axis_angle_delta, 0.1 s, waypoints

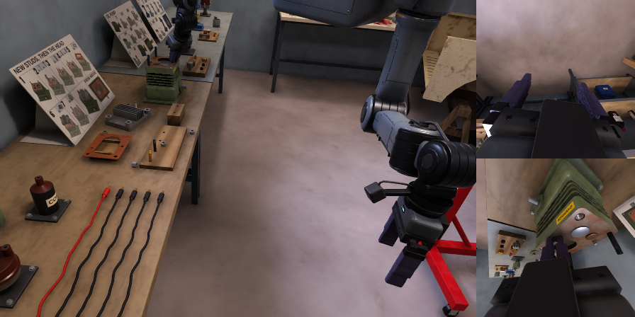R -8 -698 178, -5 -50 -87, 100 -10 0, 9. L 361 441 193, 13 -4 -99, 87 48 9, 94. Base. Camera 880 488 673, -63 -54 -57, -69 72 8

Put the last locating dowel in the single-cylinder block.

right position: 0.0 0.0 -0.1; gripper: 1.5
left position: 0.0 0.0 0.0
base: 0.0 0.0 0.0
